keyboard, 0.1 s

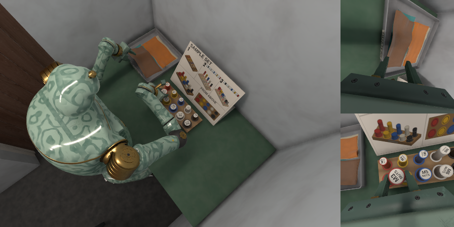R -50 1057 513, 43 82 37, 66 -2 -75, 41. L -254 1025 745, 41 85 32, 69 -52 50, 45. Base. Camera 1164, -1 94 34, 100 1 0

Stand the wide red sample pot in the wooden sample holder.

R> a6 f2 w7 x4
